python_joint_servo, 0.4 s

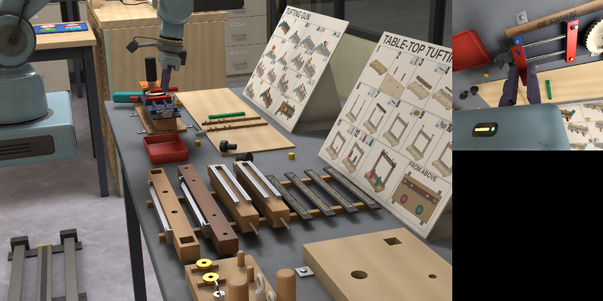R joints -23 35 -6 124 5 39 -3, 418 129 868, -21 2 -98, 6 100 1, 15. Torso joints 523. Base. Camera 177 -1373 1218, 24 91 -33, 96 -27 -4
arm.servo_j([-0.393, 0.616, -0.110, 2.157, 0.086, 0.677, -0.048])
arm.gripper.move(0.015)
torso.move(0.523)
base.move(0.000, 0.000, 0.000)

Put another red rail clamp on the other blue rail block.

arm.servo_j([-0.377, 0.651, -0.092, 2.178, 0.093, 0.611, -0.077])
arm.gripper.move(0.009)
